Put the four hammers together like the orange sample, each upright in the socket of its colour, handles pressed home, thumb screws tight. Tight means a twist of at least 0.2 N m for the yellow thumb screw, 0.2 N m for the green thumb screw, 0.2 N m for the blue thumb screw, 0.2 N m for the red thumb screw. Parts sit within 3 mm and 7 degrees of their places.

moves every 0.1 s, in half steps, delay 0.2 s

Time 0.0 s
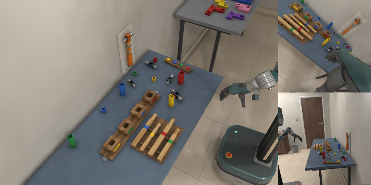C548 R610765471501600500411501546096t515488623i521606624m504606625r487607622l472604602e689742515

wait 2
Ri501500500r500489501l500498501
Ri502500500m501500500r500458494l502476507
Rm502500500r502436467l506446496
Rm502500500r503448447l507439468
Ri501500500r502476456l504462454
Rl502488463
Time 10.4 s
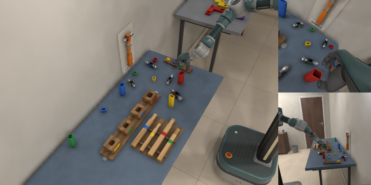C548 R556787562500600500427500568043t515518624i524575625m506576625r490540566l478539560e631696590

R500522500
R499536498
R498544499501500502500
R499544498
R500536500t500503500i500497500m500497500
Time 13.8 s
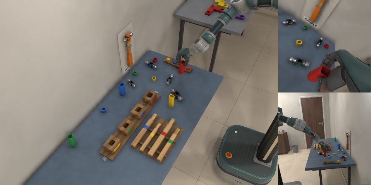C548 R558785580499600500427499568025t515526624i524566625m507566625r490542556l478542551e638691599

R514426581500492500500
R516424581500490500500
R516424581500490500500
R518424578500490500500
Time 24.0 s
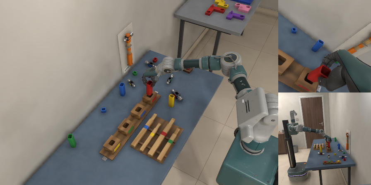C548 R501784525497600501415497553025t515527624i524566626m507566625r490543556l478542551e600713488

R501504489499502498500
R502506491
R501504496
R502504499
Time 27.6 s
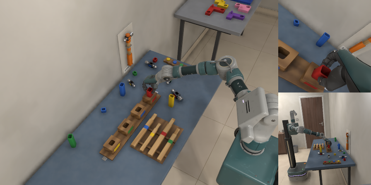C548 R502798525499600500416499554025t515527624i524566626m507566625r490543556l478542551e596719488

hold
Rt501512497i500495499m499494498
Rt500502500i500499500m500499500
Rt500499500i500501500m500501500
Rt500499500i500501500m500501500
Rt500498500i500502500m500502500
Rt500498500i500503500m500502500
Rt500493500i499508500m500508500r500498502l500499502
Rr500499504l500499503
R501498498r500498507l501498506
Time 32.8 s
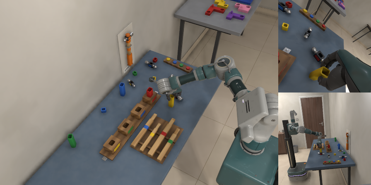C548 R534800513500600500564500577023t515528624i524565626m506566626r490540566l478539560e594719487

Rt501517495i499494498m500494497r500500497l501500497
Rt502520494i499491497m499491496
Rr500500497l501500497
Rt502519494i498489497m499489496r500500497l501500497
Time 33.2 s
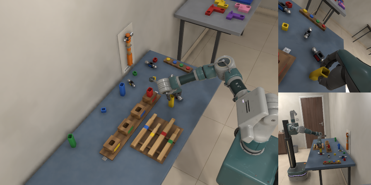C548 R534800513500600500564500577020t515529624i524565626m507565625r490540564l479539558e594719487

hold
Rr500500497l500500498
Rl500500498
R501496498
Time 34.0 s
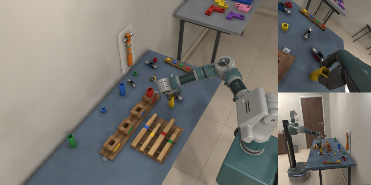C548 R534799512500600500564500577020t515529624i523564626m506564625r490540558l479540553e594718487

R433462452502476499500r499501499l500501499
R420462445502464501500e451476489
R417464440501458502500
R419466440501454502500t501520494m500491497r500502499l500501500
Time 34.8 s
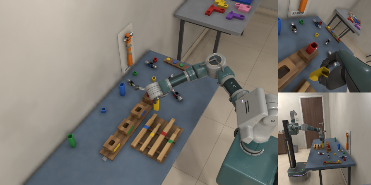C548 R506784493500600500523500597020t515530624i523564626m506564626r490543556l478542551e577710483

R425484423499448502500
R423488424499448502500
R423492426501448502500
R421494426501448502500
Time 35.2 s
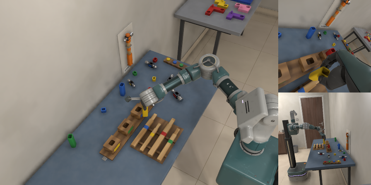C548 R489781477499600499486501599019t515530624i523564626m506564626r490543556l478542551e568709479

R419494427500448500500
R418494429498450501500
R418496429499452502500
R419498431499454502500
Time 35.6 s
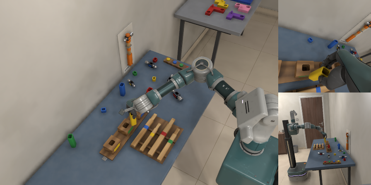C548 R470780460499600498446501584019t515530624i523564626m506564626r490543556l478542551e558709473

R419500431501456502500
R422502435501458502500
R434506443500466500500
R451510458498478501500
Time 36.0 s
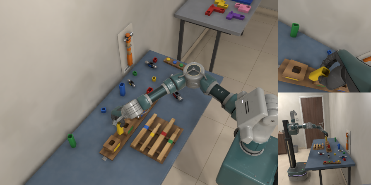C548 R455780448499600497424501565019t515530624i523564626m506564626r490543556l478542551e548711464

R472516475498490501500
R491518490501496502500
R499512498
hold
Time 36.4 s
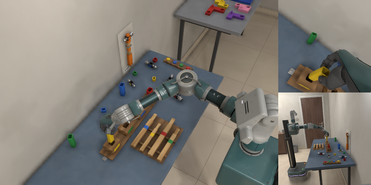C548 R446782440500600496416502553019t515530624i523564626m506564626r490543556l478542551e543714459

hold
hold
R503500495500502500500
R504502493
R506504490502502499500
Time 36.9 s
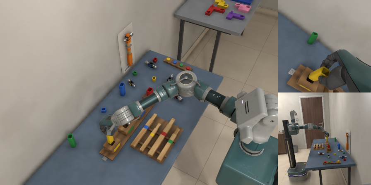C548 R446784440499600497416501554019t515530624i523564626m506564626r490543556l478542551e543715459

R506504492502504499500
R504504493
R503504497502502499500
R502506499
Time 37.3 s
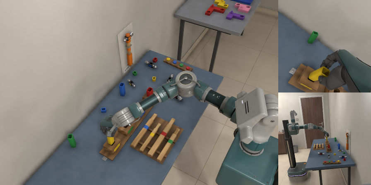C548 R447785439500600497417501555019t515530624i523564626m506564626r490543556l478542551e543715459

R500504500
R500504500
R500504500
R500506500
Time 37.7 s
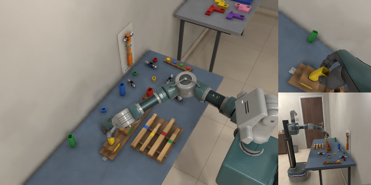C548 R447786439500600498417501556019t515530624i523564626m506564626r490543556l478542551e542715459

R502506499
R501506498
R501506498
R501506496
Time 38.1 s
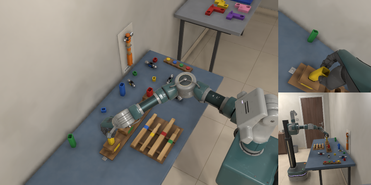C548 R447787440500600498417501556019t515530624i523564626m506564626r490543556l478542551e542716459

R501508496
R501510498
R501510498
R501510498
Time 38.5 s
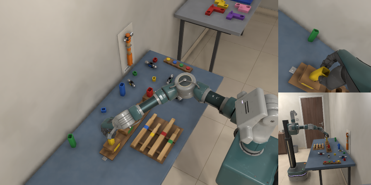C548 R447789440500600498417501556019t515530624i523564626m506564626r490543556l478542551e542717458

R499510498
R499510498
R501510498
R501510496t503519494
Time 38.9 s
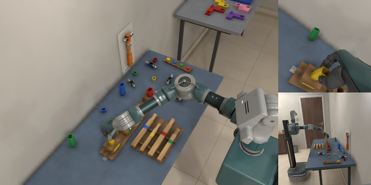C548 R447791440500600498417501556019t515530624i523564626m506564626r490543556l478542551e542719458

R501510498
R501510498
R501510498
R501510498
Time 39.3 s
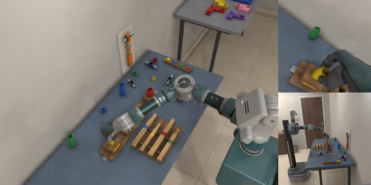C548 R447794440500600498417501556019t516530624i523564626m506564626r490543556l478542551e542720458

R501510498
R501510498
R499510498
R499510498
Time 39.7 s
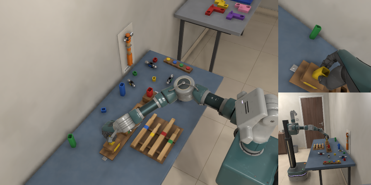C548 R447796440500600498417501556019t516530624i523564626m506564626r490543556l478542551e542721457

R501510498
R503508497
R499500498
R501500498
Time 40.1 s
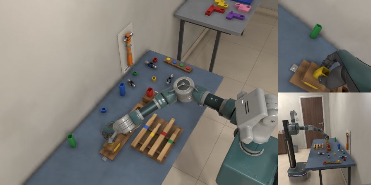C548 R447798440499600498417501556019t516530624i523564626m506564626r490543556l478542551e541722457

R501500498
Rt501519494i499489496
hold
hold
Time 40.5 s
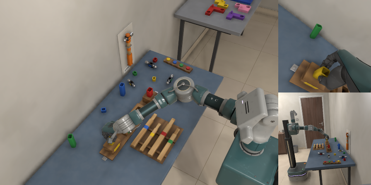C548 R447798440500600498417501556019t516530624i523564626m506564626r490543556l478542551e541722457

Rt501517494i499491497
Rt500508498i500496499m500496499
Rt500499500i500501500m500501500
hold
Rt500499500i499502500m500502500
Rt500498500i500502500m500502500
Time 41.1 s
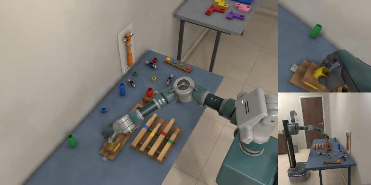C548 R447798440500600498417501556024t515527624i523566626m506566626r490543556l478542551e541722457

Rt500496500i500504500m500504500
Rt500492500i500507500m500507500r500498504l501498502
Rt500494500r500499504l500499503
Rm500504499r500498507l501498505
Rl500499503
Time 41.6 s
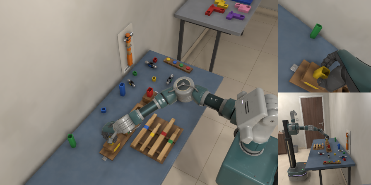C548 R447798440500600498417501556036t515521624i523572626m506572626r490541559l478540553e541722457

R501498498r500500504l500500502
Rr500500502l500500502
R501486498r500500502
R501472498
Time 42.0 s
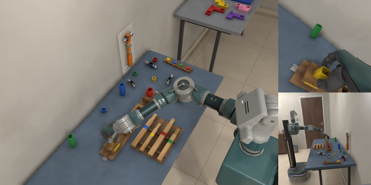C548 R447798440500600498417501556039t515520624i523573626m506574625r490541564l478540556e541722457

R508460500502510499500r500500502l500500502
R518458503502526499500t500501500i500498500l501499502
R530462510501546498500t500502500i500499500
R542466517503564495500t500508499i500496499m500497499r500500499l501500500
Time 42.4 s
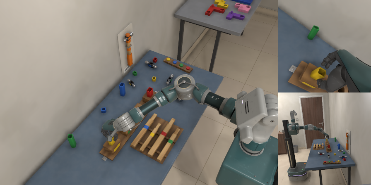C548 R449791440500600499422501562038t515520624i523573626m506574625r490541566l478539559e542718458

R551474519505572495500t500502500i500498500m500497500r500499500
R555478518505574495500t500505500i500497500m500498500r500500499
R555482518502576493500t500498501i500501501m500501501r500500501l500500501
R553486519500576492500t500499500i501500500m500499500
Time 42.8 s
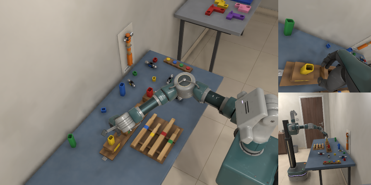C548 R458785445503600501460500592031t515525624i523570625m506571625r490540566l479539559e540714456

R553492519500576492500
R555496518500576492500m500499500
R554498516498576492500r500500499
R556502514498576492500e494510493
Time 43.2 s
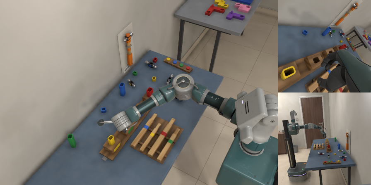C548 R471782450508600497521501598032t515524624i524570625m506571625r490540567l479539560e539715454

R554506514498576492500
R554508514496576495500
R554514514495576495500
R554516516495576495500
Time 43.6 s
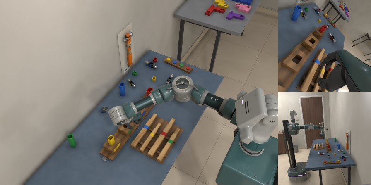C548 R481783452509599492564501577032t515524624i524570625m506571625r490540566l479539560e539718454

R554516514495574495500
R554518514493574498500
R552522517493574498500e528470532
R553526519493576498500e532458535
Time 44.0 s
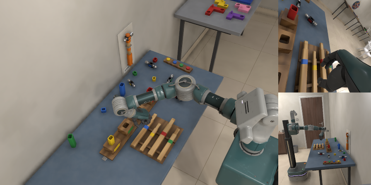C548 R492787455504599484595501532032t515524624i524570625m506571625r490540566l479539560e545722461

R550524522494576500500
R550534522492574500500
R543538519494568502500
R533542514494560502500
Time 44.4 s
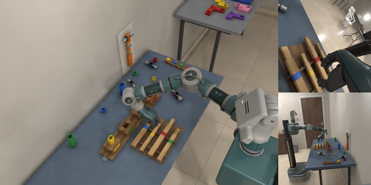C548 R502793460495598479597500477032t515524624i524570625m506571625r490540566l479539560e555718470

R518536505496544501500
R509528502498526501500
R501516498
R499506498501504502500
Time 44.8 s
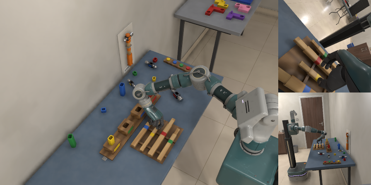C548 R507802462488597480584499446032t515524624i524570625m506571625r490540566l479539560e563724476

R499500498
R502498499500500500500
R501498498
hold
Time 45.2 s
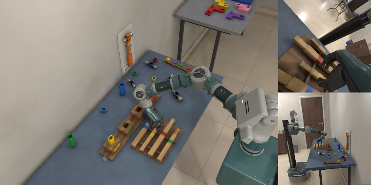C548 R506802462487597480583500445032t515524624i524570625m506571625r490540566l479539560e564724476

R503510497
R504526499
R506540498
R503546497i499499500m500499500
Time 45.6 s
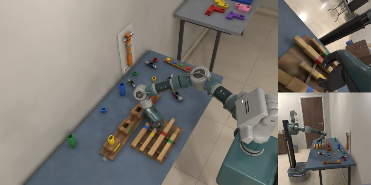C548 R507805462487597480584500445032t515524624i524570625m506571625r490540566l479539560e564725476

R502540499t500501500
R501528498t500509498i499495499m500496499r500500499l500500498
R501514498t500503500i500498500m500497500r500499500l500500499
Rt500507499i500496499m500496499r500500499
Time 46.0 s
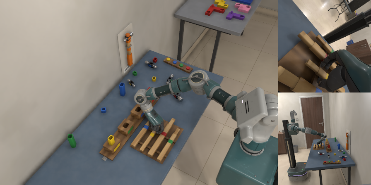C548 R507813462487597480584500445025t515528623i523567625m506568625r490540565l479539559e562730474

Rt501514496i499492498m500493498r500500497l500500498
Rt502518494i499490497m500492497l501500497
Rt502518494i499490497m499491497r500500497
Rt502521492i499488496m499489496r500500497l501501498
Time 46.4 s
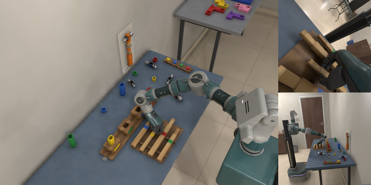C548 R507814462487597480584500445018t515532623i523565624m507565624r490540563l479539557e562731474

Rt502521492i498487496l501501498
Rt502522492m500489496r500500497l500500498
Rl500500498
Rr500501497l500500498
hold
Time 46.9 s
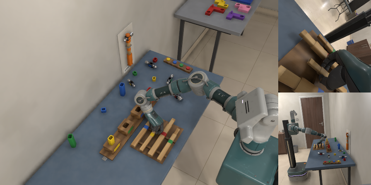C548 R507814462487597480584500445017t515532623i523564624m506564624r490540560l479540554e562731474

R501486498l500501498
R501470498500498500500
R494444493506482498500r499501499
R486420487514460492500e459444480
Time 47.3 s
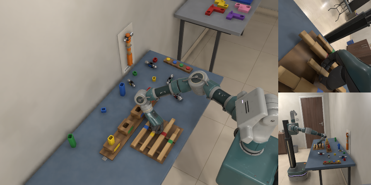C548 R507811462487597480584500446017t515532623i523564624m507564624r490541557l479541552e563729475

R476410473526444489500
R468414461536440488500r500501499l500501499
R468424453543440490500
R470428452546442493500
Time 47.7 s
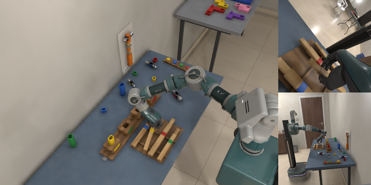C548 R503794459498600494598500478017t515532623i523564624m507564624r490542556l478541551e553716469

R471432454546442500500
R467434457545442504500
R466438460544442509500
R464440460544442515500
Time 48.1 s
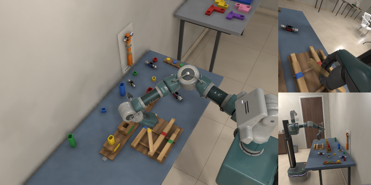C548 R496780451495597525598500521017t515532623i523564624m507564624r490542556l478542551e543703458

R459444464543444519500
R453446465542444524500
R446452471539446529500
R441454475536446534500
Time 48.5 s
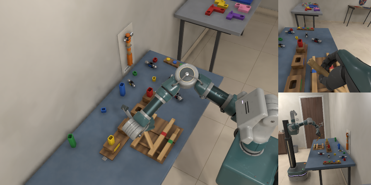C548 R486767444467582546580499560017t515532623i523564624m507564624r490542556l478542551e539691447

R432458479535454538500e489488474
R420462481535466542500e479530485
R409468486533482545500e470566488
R403472487531494545500e463586479
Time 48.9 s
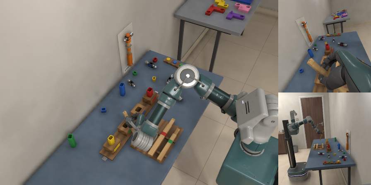C548 R467756440429552548555498583017t515532623i523564624m507564624r490542556l478542551e536688442

R412482491525500537500e466586474
R428494493518500526500e473582476
R456506498511500516500e484564486
R482516501e493548496
